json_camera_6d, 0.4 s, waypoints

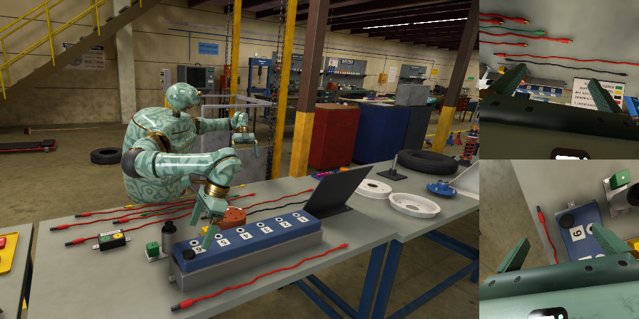R -113 204 793, -37 92 15, -41 -31 86, 110. L 34 -18 1479, 14 95 -26, 94 -5 33, 110. Base. Camera 627, 6 -95 -31
{"right": {"position": [-0.113, 0.204, 0.793], "rotation": [-0.837, -0.252, -0.486, -0.408, -0.306, 0.860], "gripper": 0.110}, "left": {"position": [0.034, -0.018, 1.479], "rotation": [-0.306, 0.293, 0.906, 0.941, -0.050, 0.334], "gripper": 0.110}, "base": [0.000, 0.000, 0.000]}

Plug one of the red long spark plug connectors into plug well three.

{"right": {"position": [-0.151, 0.229, 0.754], "rotation": [-0.836, -0.253, -0.486, -0.410, -0.300, 0.861], "gripper": 0.110}, "left": {"position": [0.035, -0.005, 1.485], "rotation": [-0.306, 0.293, 0.906, 0.941, -0.051, 0.334], "gripper": 0.110}, "base": [0.000, 0.000, 0.000]}
